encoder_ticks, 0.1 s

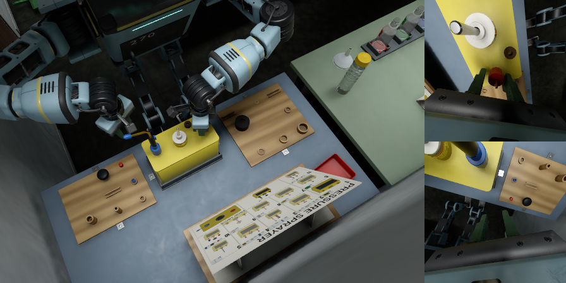R joints 140 60 -107 133 101 -84 42, 375 -245 241, -1 1 -100, 48 -88 -1, 32. L joints 127 10 -98 92 99 -83 -38, 473 -19 212, 0 0 -100, -87 49 0, 41. Torso joints 395. Base. Camera 895 -215 1141, -35 20 -92, 49 87 0
3644,2731,835,3556,3195,1089,2521,32,3489,2156,928,3090,3173,1105,1611,41,395,0,0,2048

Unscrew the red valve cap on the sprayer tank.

3639,2731,832,3556,3191,1092,2520,32,3474,2157,936,3087,3165,1100,1278,41,397,0,0,2048
